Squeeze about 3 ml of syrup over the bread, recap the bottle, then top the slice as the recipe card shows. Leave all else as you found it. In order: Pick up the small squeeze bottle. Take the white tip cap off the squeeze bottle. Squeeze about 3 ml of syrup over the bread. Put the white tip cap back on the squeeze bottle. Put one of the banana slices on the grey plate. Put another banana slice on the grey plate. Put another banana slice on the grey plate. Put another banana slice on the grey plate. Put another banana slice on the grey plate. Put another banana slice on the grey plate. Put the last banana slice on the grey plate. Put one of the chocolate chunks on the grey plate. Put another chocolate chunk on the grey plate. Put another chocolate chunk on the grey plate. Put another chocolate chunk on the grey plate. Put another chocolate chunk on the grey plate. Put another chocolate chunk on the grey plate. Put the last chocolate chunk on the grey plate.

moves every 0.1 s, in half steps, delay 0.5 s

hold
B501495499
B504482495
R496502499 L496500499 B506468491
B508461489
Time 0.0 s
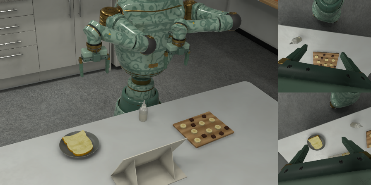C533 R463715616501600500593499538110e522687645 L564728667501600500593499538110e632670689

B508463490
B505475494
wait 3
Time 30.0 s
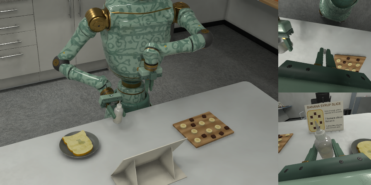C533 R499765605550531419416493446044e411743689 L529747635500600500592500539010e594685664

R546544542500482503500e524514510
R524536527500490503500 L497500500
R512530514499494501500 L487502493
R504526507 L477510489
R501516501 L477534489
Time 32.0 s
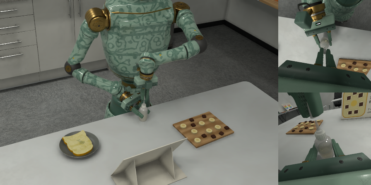C533 R527781629573531439436500423043e423751695 L525759632500600500592500539009e588693664

L500520500
R500500500 L500518503
L500520503500500500500
hold
hold
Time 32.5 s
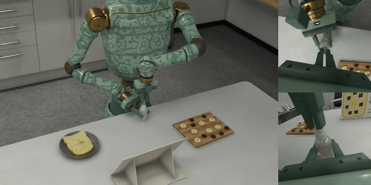C533 R527781629573530439436499423043e423751696 L525764632500600500592500539009e588697665

L500510503
L500500503
L500494503
L500492503
hold
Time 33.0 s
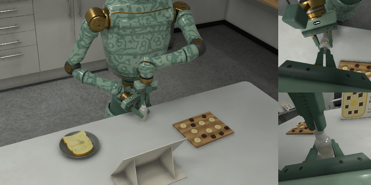C533 R527781629573531439436500424043e423751695 L525765632500600499592500539009e588698665

hold
hold
R499502499501500501500 L499498501
R499504499501500501537 L499500501500500500521
hold
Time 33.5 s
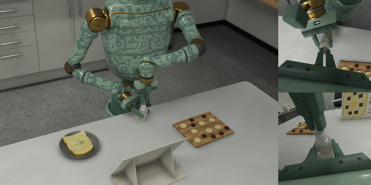C533 R527781629573530439436500423043e423751696 L525764632500600500592500539009e588698665

hold
hold
R497498503 L501498501
R489494511 L501484501
R475490523 L501466501
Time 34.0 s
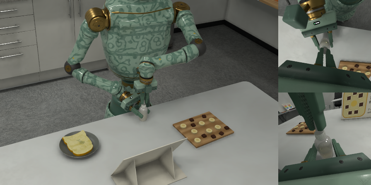C533 R527781629573531439436500423063e423751695 L525764632500600500592500539024e588698665

R450480543 L510438507
R429474559 L523418517
R422466563500498500500 L550436535
R426462556500494500500 L571470547
R449470529499490499500 L564494540
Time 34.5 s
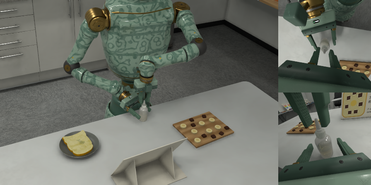C533 R525781631573531439436500423080e422750696 L525762632500600500592500539030e588696664

R475482500499486499500 L541504526e543506519
R490492490 L520504514
hold
hold
hold
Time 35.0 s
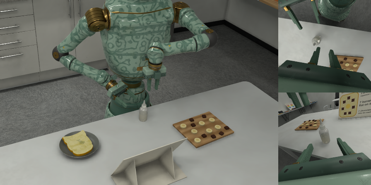C533 R506773645575532441438500421080e405738709 L536748640500600499592501539030e600685667

hold
B503495497
B507485492
B512474486
B516465480
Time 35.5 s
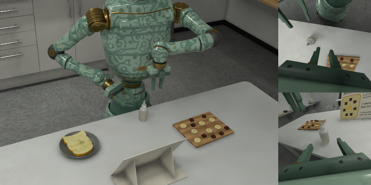C533 R505771644578531445442500418080e400734705 L540748643500600500592500539030e606686669

R496500499 B520456475
B523449471
B525445469
B526442467
B526441467
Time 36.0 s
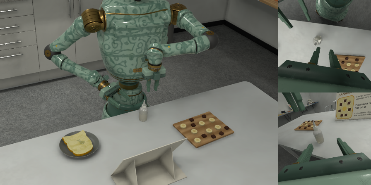C533 R493771636575531442439500421080e391734702 L529749634500600500594500535030e596686658

B526442467
B525445469
B522450472
B519457476
B516466481
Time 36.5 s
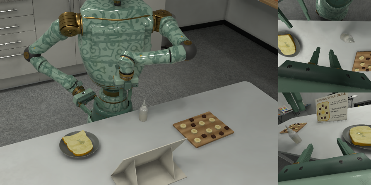C533 R461771618569531434431500428080e369733695 L496749612500600500597500525030e569686632

B512475486
B506486492
hold
hold
hold
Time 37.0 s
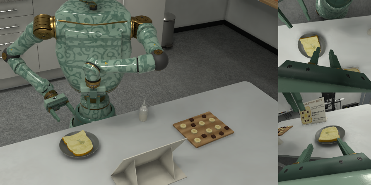C533 R426771604562531428424500435080e342733690 L461749594500600500599500515030e534686605

hold
hold
hold
hold
hold
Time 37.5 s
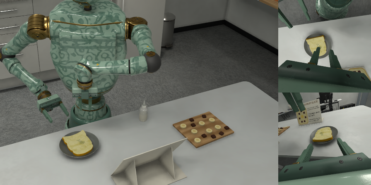C533 R420771602560531426423500437080e336733689 L455749591500600500599500513030e525686599

hold
L517498505500498500500
L540498508500494500500
L574500513500488500500
L602502521500484500500
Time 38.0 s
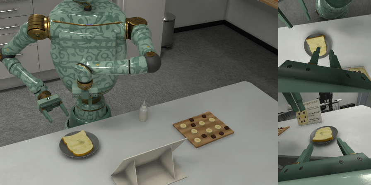C533 R420771602560531426422500437080e336733689 L454749591500600500599500513030e525686599

L621504525500480500500e612500551
L628506527501480499500e615504565
L628508527501480499500e613504579
L629510525501480499500
L629514525501480499500
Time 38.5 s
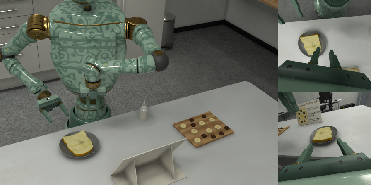C533 R420771602560531426423500437080e336733689 L466749593500600500598500519030e534685601

L628518527501480499511
L629520525499482499500
L629520525499482499500
L629524525501480499500
L626528525501480499500
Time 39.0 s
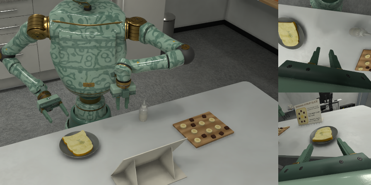C533 R420771602560531426423500437080e336733689 L500751600499600500593501537030e565685620

L625532524501482499500
L622536524501482499500
L621544522499480499500
L615554522499480499500
L602564521499482499500
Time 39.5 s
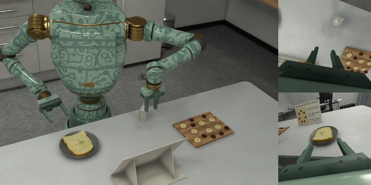C533 R420771602560531426423500437080e336733689 L535757607499600500585501553041e584686653

L585570516499484499500
L552562509501488499500
L523544503501494499500
L503522500
hold
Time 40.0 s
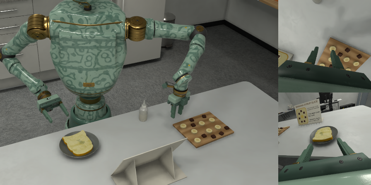C533 R420771602560531426423500437080e336733689 L567769614499600500574500567041e588683675

hold
hold
hold
hold
hold
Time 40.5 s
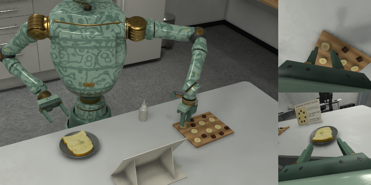C533 R420771602560531426422500437080e336733689 L577781616500600501569500573041e588685674

hold
hold
L496510504
L494522509
L497526509
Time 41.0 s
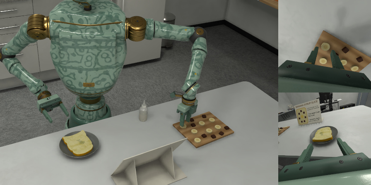C533 R420771602560531426422500437080e336733689 L577781616500600500569500572041e588685674

L497524506
L499516501
L500508500500498500488
hold
hold
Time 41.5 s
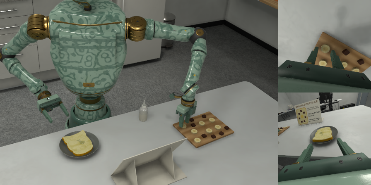C533 R420771602560531426422500437080e336733689 L576784617500600500569500572041e588686673

hold
L500496500
L499480501500502500500
L493460499
L462448488500506500500
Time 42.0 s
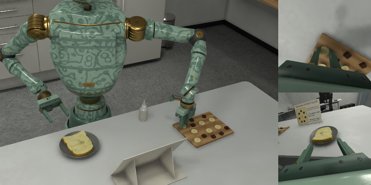C533 R420771602560531426422500437080e336733689 L576787617500600500568500573030e587687671

L426448473500510500500
L399468463500510500500
L388490458500510500500e492516425
L381498456500510500500e485522410
L381498456500510500500e476524404
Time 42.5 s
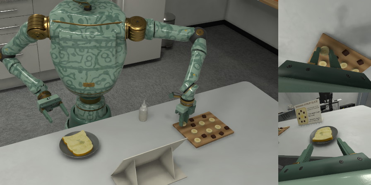C533 R420771602560531426422500437080e336733689 L575782617500600500569500572030e588686674

L379500458501510501500
L379498458501510501500
L379500458499510501500
L381500456499510501500
L381498456500508500500
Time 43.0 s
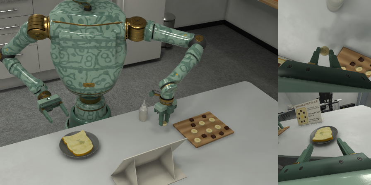C533 R420771602560531426422500437080e336733689 L546776605501600500576500565030e586689659

L381498456500508500500e417510405
L381498456499510501500
L379498458500510503500
L381498456500510503500
L381498456499510501500
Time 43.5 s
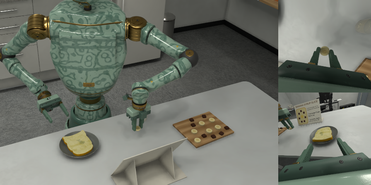C533 R420771602560531426422500437080e336733689 L513776593500600500582499558030e572696632

L382498458499510501500
L382498458499510501500
L383500456499510501500
L389502459499508501500
L418508470499506501500
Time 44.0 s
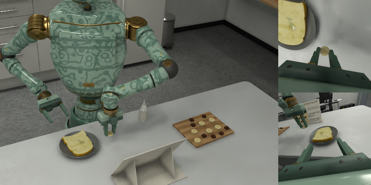C533 R420771602560531426422500437080e336733689 L477776580500600500587499550030e540700606

L449512481499506501500
L479508490
hold
L501500499
hold
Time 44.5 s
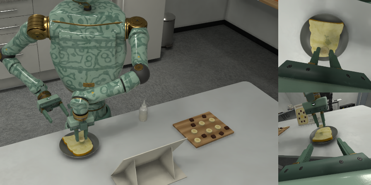C533 R420771602560531426422500437080e336733689 L449777570500600501590499543030e514702600

L501502499
L506508489
L510516481
L505526486
L503532491
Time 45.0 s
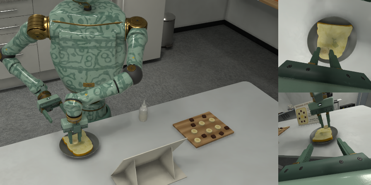C533 R420771602560531426422500437080e336733689 L445778568500600500591500541030e506704601

L501524499
L500510500500500500505
L500502500
L501496501
L504480501
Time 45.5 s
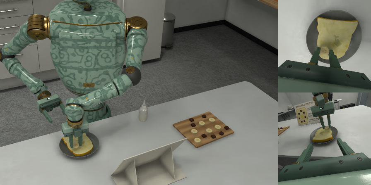C533 R420771602560531426422500437080e336733689 L446783565500600500591500541030e504706602

L517464503
L557464511
L599476518500500500506
L625490521
L632498522
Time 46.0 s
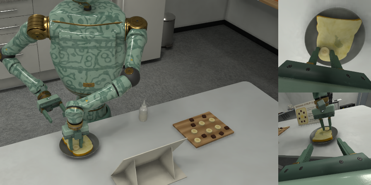C533 R420771602560531426422500437080e336733689 L446784565500600500591500541035e503708602

L632500522
L632500522
L630500524
L630502524
L629502522
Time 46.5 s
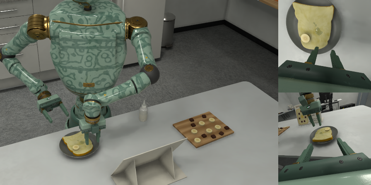C533 R420771602560531426423500437080e336733689 L468778568500600500591501541041e525703602

L630500521499500499500
L630500521
L629500522
L629500522
L629500522e548478569
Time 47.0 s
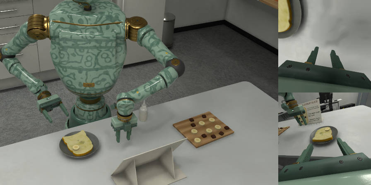C533 R420771602560531426423500437080e336733689 L503778575500600500591500541041e555701615

L629500522e539478563
L628500521
L629500522
L629500522
L626502522
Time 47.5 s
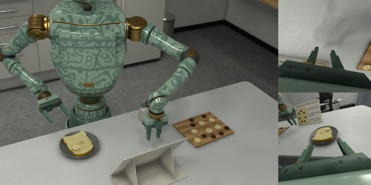C533 R420771602560531426423500437080e336733689 L542778581500600500591501541041e577696639

L618506520
L588512516
L554518508
L524512504
hold
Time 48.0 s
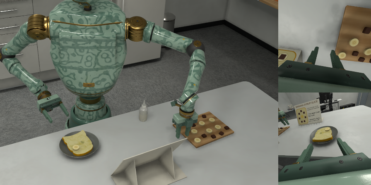C533 R420771602560531426423500437080e336733689 L574778587499600500591501541041e583693650

hold
hold
L500512500
L500524500
L500526500
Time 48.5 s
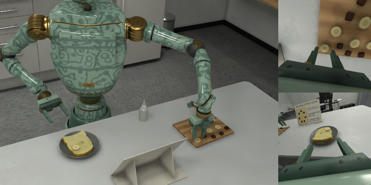C533 R420771602560531426422500437080e336733689 L591781590499600500591501541041e583694654

L500522500
L500514500
L499510501499500499489
hold
L500500500500500500500
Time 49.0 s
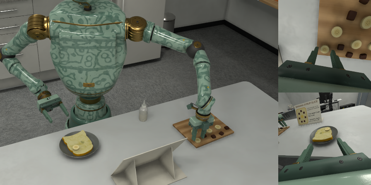C533 R420771602560531426422500437080e336733689 L591785590500600500591500541041e583695652

L500498500500500500497
hold
hold
L500496500
L500480500
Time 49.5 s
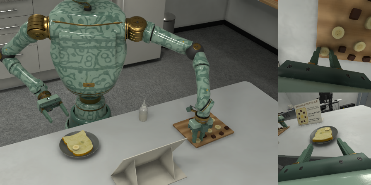C533 R420771602560531426422500437080e336733689 L591788590500600500591500541030e582696652

L492460500
L459450496
L422450491e504476499
L394468489
L381488487501500501500
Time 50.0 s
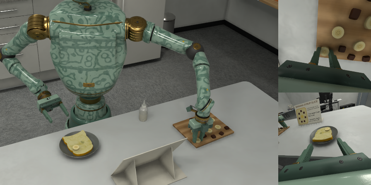C533 R420771602560531426422500437080e336733689 L591787590500600500591500541028e582696652

L375500488
L372500485
L374498486
L374498486
L377500486
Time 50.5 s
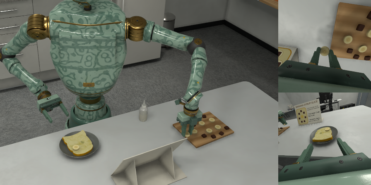C533 R420771602560531426422500437080e336733689 L573776588501600499591500541028e584691653

L375500488e455510428
L374498486
L374498486
L375500488501500501500
L377498486
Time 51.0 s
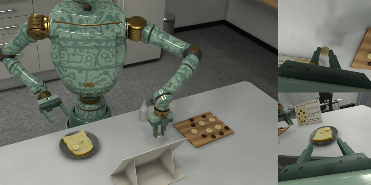C533 R420771602560531426422500437080e336733689 L539777584500600500591500541028e578695640

L377498486
L377498486
L377498486
L374498486
L374498486
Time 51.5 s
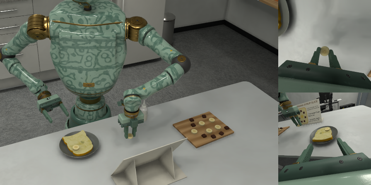C533 R420771602560531426422500437080e336733689 L504777579500600500591500541028e562699620

L377498486
L378500488
L385502489
L415508490
L448512494
